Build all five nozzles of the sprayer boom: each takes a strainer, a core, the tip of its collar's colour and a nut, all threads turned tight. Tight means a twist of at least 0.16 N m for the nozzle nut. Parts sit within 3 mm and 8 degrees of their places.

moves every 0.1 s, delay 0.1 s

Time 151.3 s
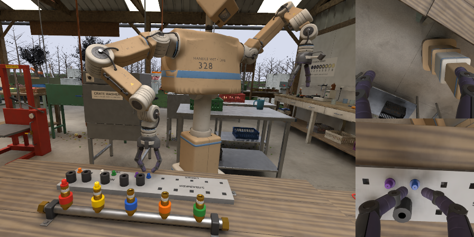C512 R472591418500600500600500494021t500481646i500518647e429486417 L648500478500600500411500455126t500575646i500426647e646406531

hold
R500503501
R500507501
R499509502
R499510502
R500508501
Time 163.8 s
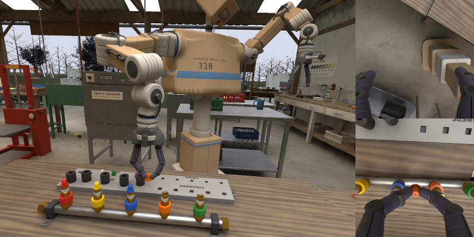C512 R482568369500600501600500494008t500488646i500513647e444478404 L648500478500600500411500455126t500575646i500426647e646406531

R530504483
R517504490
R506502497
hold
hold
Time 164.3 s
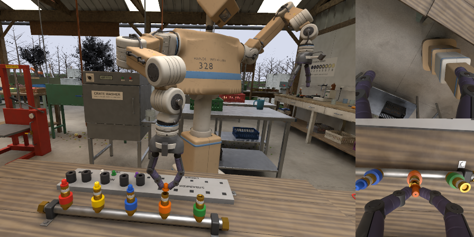C512 R493570362500600500600500494008t500488646i500513647e461480399 L648500478500600500411500455126t500575646i500426647e646406531

hold
hold
R500500502
R499502502
R499504502
R499505501
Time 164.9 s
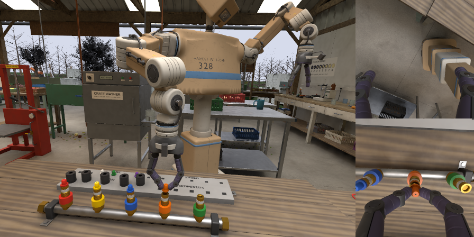C512 R493571362500600500600500494008t500488646i500513647e461480399 L648500478500600500411500455126t500575646i500426647e646406531

R500504501
R500503502t500504498i500493497
Rt500501499i500498499
Rt500499500i500501500
Rt500497500i500503500
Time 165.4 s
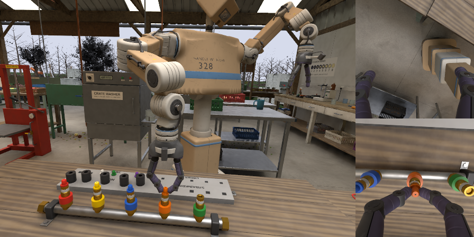C512 R493574362500600500600500494010t500487646i500514647e462482399 L648500478500600500411500455126t500575646i500426647e646406531

Rt500495500i500505500
Rt500494500i500505500
Rt500496500i500502500
hold
hold
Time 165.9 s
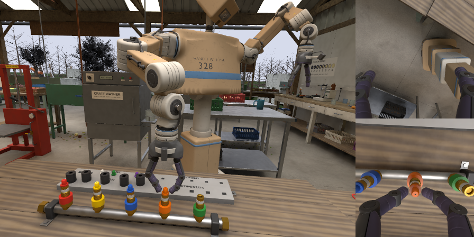C512 R493574362500600500600500494021t500481646i500519647e462482399 L648500478500600500411500455126t500575646i500426647e646406531

hold
R498489503
R495478505
R486472513e475479501
R476473524e462474505
R467482533e454481512
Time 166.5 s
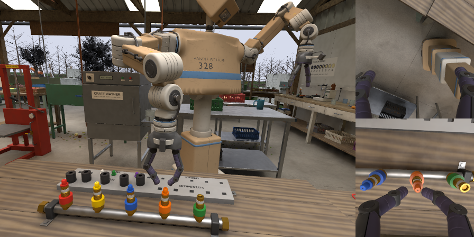C512 R491567364500600499600500494021t500481646i500519647e456477400 L649500478500600500411500455126t500575646i500426647e646406531

R463493537e455492517
R462501538e457497521
R461506538e460498523
R463510536
R464513537
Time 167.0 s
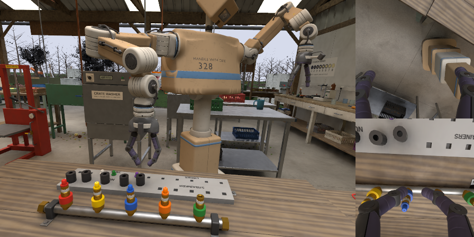C512 R473564383500600499600500494021t500481646i500519647e432472409 L648500478500600500411500455126t500575646i500426647e646406531

R465514536
R464516535
R465518535
R465520535
R465521534
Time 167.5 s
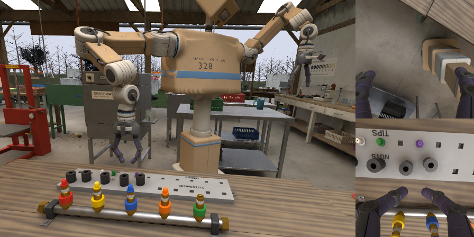C512 R454573401500600500600500494021t500481646i500519647e417470423 L648500478500600500411500455126t500575646i500426647e646406531

R467522533
R468525532
R472525528
R479522521
R488517513
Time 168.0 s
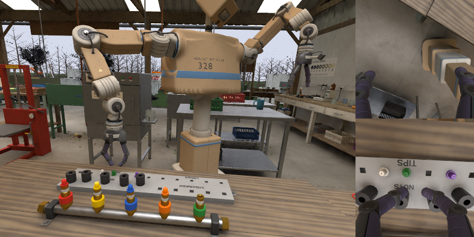C512 R438586418500600500600500494021t500481646i500519647e411469432 L648500478500600500411500455126t500575646i500426647e646406531

R494510507
hold
hold
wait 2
R501499501
hold
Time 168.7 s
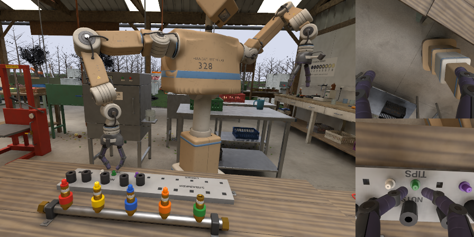C512 R434591421500600500600500494021t500481646i500519647e411470431 L648500478500600500411500455126t500575646i500426647e646406530

R501499501
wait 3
R500502501
R500506501
R500509501
R501510501
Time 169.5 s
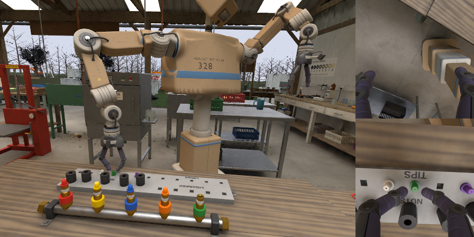C512 R434593421500600500600500494021t500481646i500519647e412471431 L648500478500600500411500455126t500575646i500426647e646406531

R500508501
R500504501
R500501501
hold
hold
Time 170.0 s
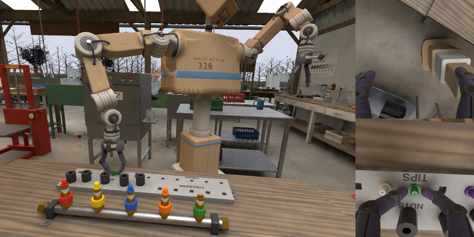C512 R435596421500600500600500494021t500481646i500519647e414474429 L648500478500600500411500455126t500575646i500426647e646406531

Rt500505500i500495500
hold
Rt500505500i500495500
Rt500505500i500495500
Rt500506500i500495500
Rt500503498i500495498
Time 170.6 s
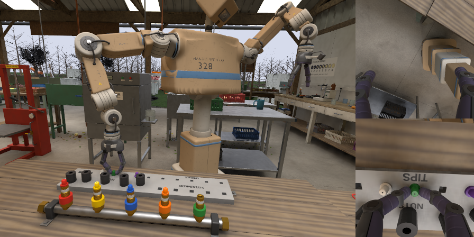C512 R435596421500600500600500494011t500486647i500514647e414474429 L648500478500600500411500455126t500575646i500426647e646406531

Rt500505497i500491496
hold
R500498501t500507498i500491497
R501493501
R503487500
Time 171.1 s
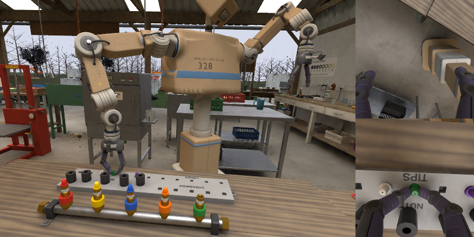C512 R435596421500600500600500494008t500487646i500512647e414474429 L648500478500600500411500455126t500575646i500426647e646406531

R511479494
R521474487
R531474480
R539475474
R543479471
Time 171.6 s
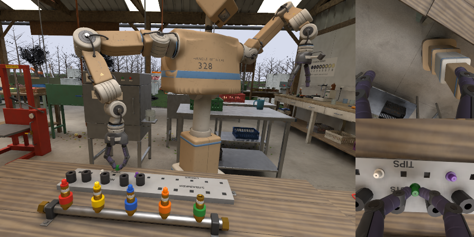C512 R442586415500600500600500494008t500488646i500513647e413471429 L648500478500600500411500455126t500575646i500426647e646406530

R545481470
R545484470e529509470
R545485470
R545486470
R546487471
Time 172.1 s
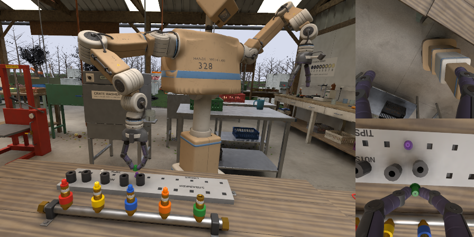C512 R465577399500600500600500494008t500488646i500513647e425475416 L648500478500600500411500455126t500575646i500426647e646406531

R546488470
R545489470
R545490470
R547490469
R547492469
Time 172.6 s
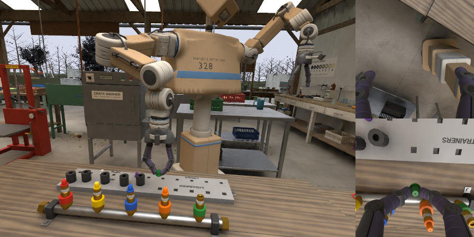C512 R489572382500600500600500494008t500488646i500513647e446478403 L648500478500600500411500455126t500575646i500426647e646406531

R545493470e556497489
R544494471e560494493
R543496471
R532501478
R522503485
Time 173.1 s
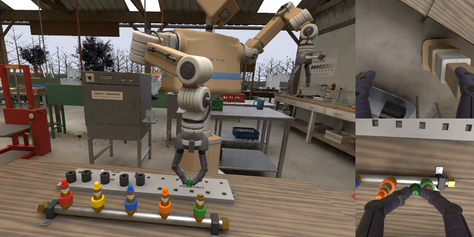C512 R515569364500600501600500494008t500488646i500513647e483477398 L649501478500600500411500455126t500575646i500426647e646406531

R510502492
hold
hold
hold
hold
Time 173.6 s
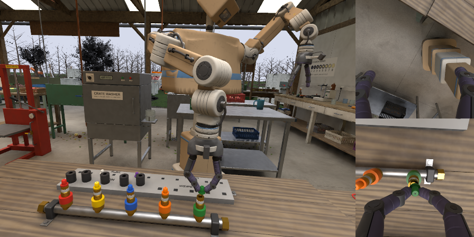C512 R519570360500600500600500494008t500488646i500513647e489478399 L649500478500600500411500455126t500575646i500426647e646406531

hold
R498499502
R496499503
hold
hold
hold
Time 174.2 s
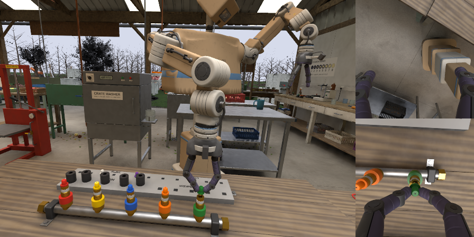C512 R518571361500600500600500494008t500488646i500513647e488478399 L649501478500600500411500455126t500575646i500426647e646406531

hold
R499501502
R499504502
R498505502
R499503502
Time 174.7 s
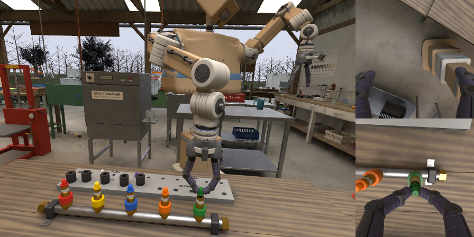C512 R518572361500600500600500494008t500488646i500513647e489479399 L649501478500600500411500455126t500575646i500426647e646406531

R499502501
R499502502t500504498i500493497
Rt500501499i500497499
R498499502t500499500i500501500
Rt500497500i500504500
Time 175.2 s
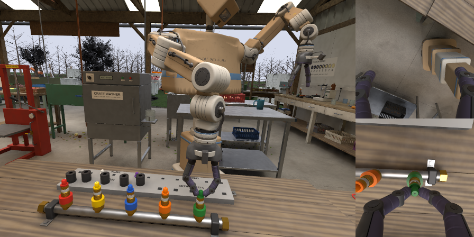C512 R518574360500600500600500494010t500486646i500513647e490480400 L649501478500600500411500455126t500575646i500426647e646406531

Rt500495500i500505500
Rt500494500i500506500
Rt500497500i500503500
hold
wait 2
R497488503500497499500t500489500i500511500
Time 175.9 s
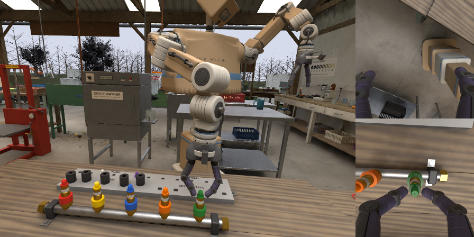C512 R518574360500600500600500494021t500481646i500519647e490480400 L649501478500600500411500455126t500575646i500426647e646406531

R494478506500492499500
R486472513500488500500
R476473521500485500500e455475492
R467482528500483500500e451476495
R461493535501481500500e451484500
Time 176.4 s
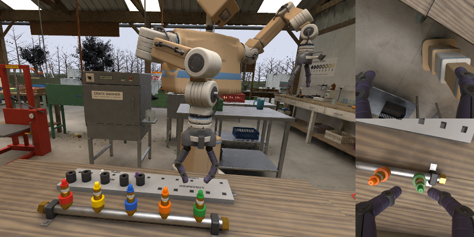C512 R513564364500600499600500510043t500470646i500529647e475473396 L649501478500600500411500455126t500575646i500426647e646406531

R460502535501481500500e456497504
R461507534501481500500
R462513533501482500500
R462515533501482500500
R463517533501481500500
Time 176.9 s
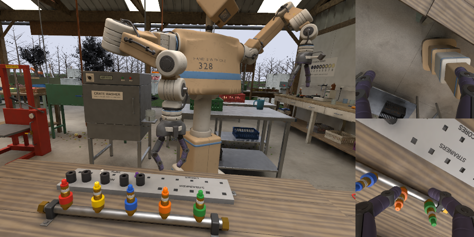C512 R492567384500600499589500545043t500470646i500530647e446470401 L648500478500600500411500455126t500575646i500426647e646406531

R464519532500481500500
R465520530500482500500
R465522530500482500500
R468523529500482500500
R470524527500483500500
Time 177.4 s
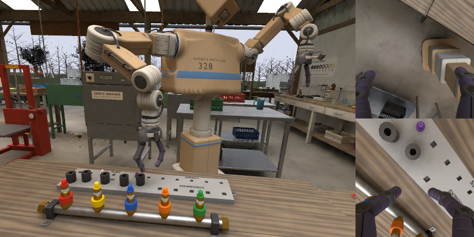C512 R476576398500600500572500569043t500470646i500530647e434473409 L648500478500600500411500455126t500575646i500426647e646406531

R478521520500487500500
R486516513500491500500
R493508507500495500500
R497502503
hold
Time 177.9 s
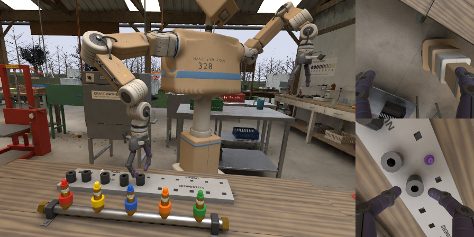C512 R465586407500600500556500583043t500470646i500530647e427477414 L648500478500600500411500455126t500575646i500426647e646406531

hold
hold
hold
R502498500
hold
R502499500
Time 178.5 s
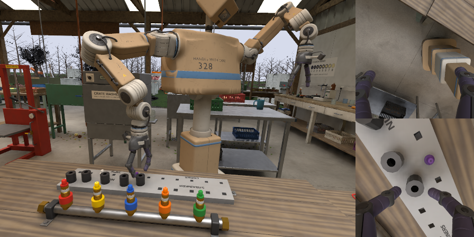C512 R466586407500600500556500583043t500470646i500530647e428477414 L648500478500600500411500455126t500575646i500426647e646406531

hold
hold
hold
R500503501
R500508501
R500509501
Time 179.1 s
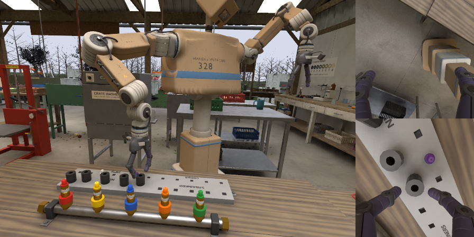C512 R466588407500600500556500583043t500470646i500530647e428477414 L648500478500600500411500455126t500575646i500426647e646406531

R500508502
R500507502
R500507501
R500506501
R500504501t500506500i500494500
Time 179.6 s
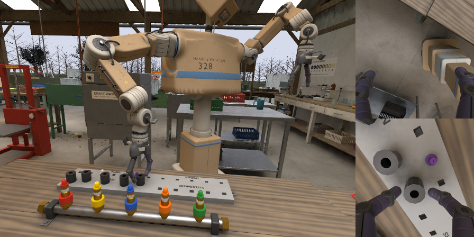C512 R466593407500600500556500583043t500470646i500530647e430480413 L648500478500600500411500455126t500575646i500426647e646406531

R500501501
Rt500506500i500494500
Rt500506500i500494500
Rt500501499i500498499
Rt500504498i500494498
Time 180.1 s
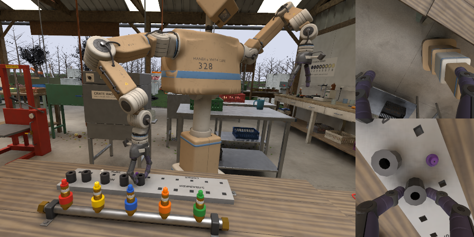C512 R466593407500600500556500583031t500477647i500524647e431481413 L648500478500600500411500455126t500575646i500426647e646406531

Rt500507497i500488496
Rt500510497i500486495
R500498501500499500500
R502493500500494500500i500487496
R505486497500486500500
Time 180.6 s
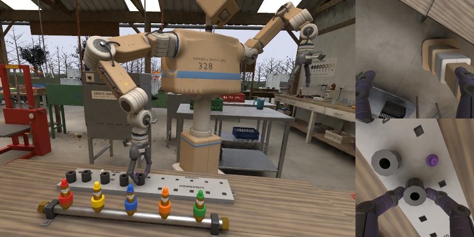C512 R466593407500600500555500584029t500477646i500523646e431481413 L648500478500600500411500455126t500575646i500426647e646406531

R513479489500471500500
R522476482500456500500e516488486
R529474477500447500500e524485481
R532474473500442500500
R534475472500440500500
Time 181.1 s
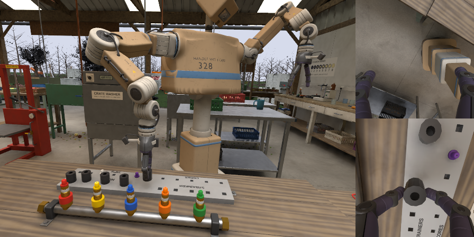C512 R478581396501600501477500597029t500477646i500523646e439474406 L648501478500600500411500455126t500575646i500426647e646406531

R533477473499441500500
R534477473499440500500
R534479473499441500500
R534480472500441500500e542483487
R535480471500441500500e546482488
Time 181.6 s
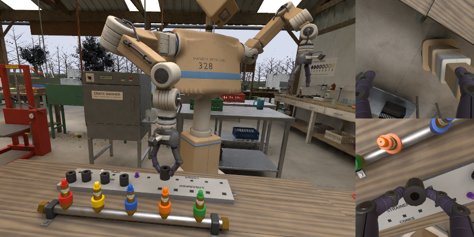C512 R493571383500600500407500538029t500477646i500523646e452468399 L648500478500600500411500455126t500575646i500426647e646406531

R536481470499440500500
R535483471499440500500e544493496
R535485471499441500500
R533490473500443500500
R527497478499453500500
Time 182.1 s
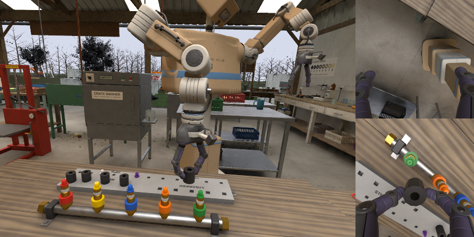C512 R513563365499600501429500429029t500477646i500523646e480461396 L648500478500600500411500455126t500575646i500426647e646406531

R519503485499466499500
R508503493499481499500
R501501498
R498499501500499500500
hold
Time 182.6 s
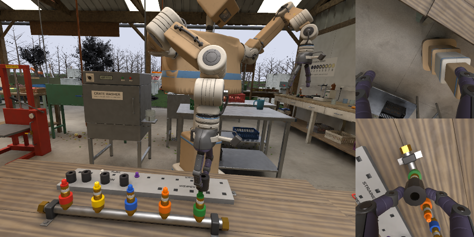C512 R519564360500600500456500410029t500477646i500523646e488463397 L649501478500600500411500455126t500575646i500426647e646406531

hold
hold
hold
R498499501
R497499502
R497499502
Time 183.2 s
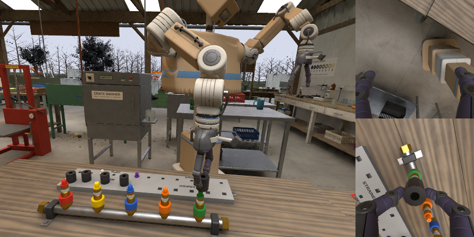C512 R519564360500600500455500410029t500477646i500523646e488463397 L649501478500600500411500455126t500575646i500426647e646406531

hold
hold
R498501502
R498503502
R498507502
R498509502
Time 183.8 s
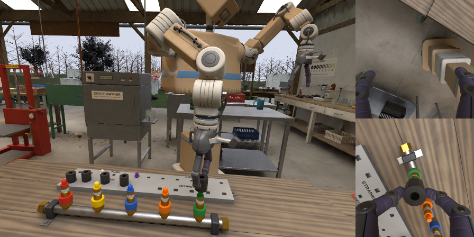C512 R518565361500600500455500411029t500477646i500523646e488464397 L649501478500600500411500455126t500575646i500426647e646406531

R498510502
R499510501
R499511501
R499511501
R499510501
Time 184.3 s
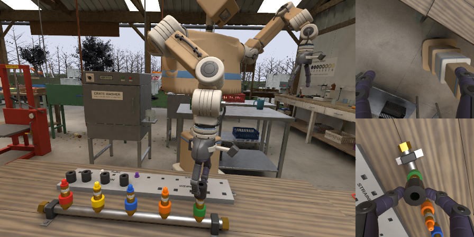C512 R518572361500600500455500410029t500477646i500523646e490469398 L649501478500600500411500455126t500575646i500426647e646406531

R499509502
R499507501
R498504501
R498501501
hold
